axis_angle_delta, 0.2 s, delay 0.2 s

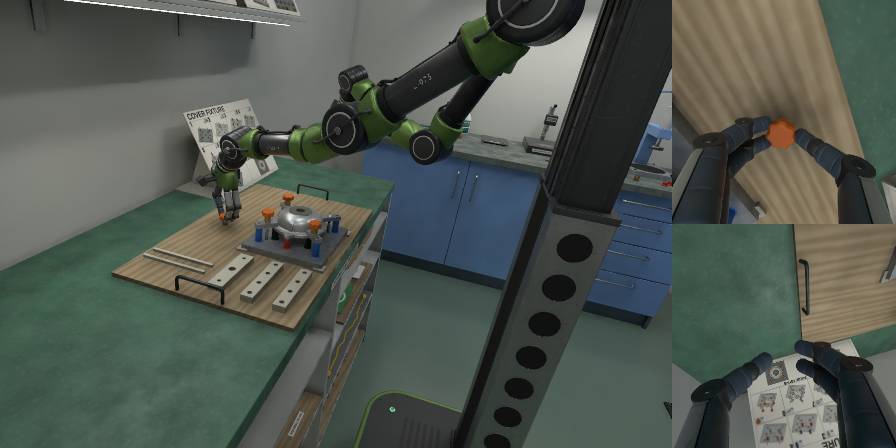R 593 -435 203, 38 14 -92, 7 98 18, 24, tips 0 -21 145, 12 20 147, -12 20 147. L 728 7 45, 0 0 -100, 86 -51 0, 23, tips 0 19 144, 12 -22 146, -12 -20 146. Base. Camera 142 983 560, 23 -88 -41, -94 -31 12

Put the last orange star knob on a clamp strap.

right position: 0.0 0.0 0.0; gripper: 2.4; thumb: 0.0 0.0 0.0; index: 0.0 0.0 0.0; middle: 0.0 0.0 0.0
left position: -1.7 -0.5 8.0; rotation: 0.07 -0.02 -1.00 1.0; gripper: 0.9; thumb: 0.0 -2.1 -0.9; index: 0.0 1.9 -0.7; middle: 0.0 1.8 -0.7
base: 0.0 0.0 0.0
